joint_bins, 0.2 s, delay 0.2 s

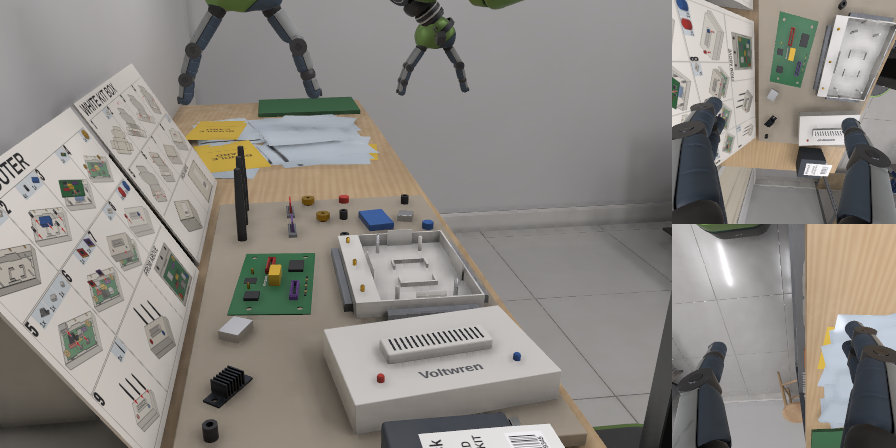R joints 56 12 80 -35 -112 -64, 267 -599 185, 0 0 -100, 100 0 0, 126, tips 0 -75 146, 12 74 147, -12 74 147. L joints -14 62 14 10 -115 15, 663 58 308, 0 0 -100, -100 0 0, 126, tips 0 75 145, 12 -74 147, -12 -74 147. Torso joints 816. Base. Camera 643 804 435, -10 -92 -38, -99 11 -1

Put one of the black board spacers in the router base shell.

128 127 131 128 127 127 255 128 128 128 128 128 128 128 128 128 128 121 142 128 120 129 255 128 128 128 128 128 128 128 128 128 128 128 128 128
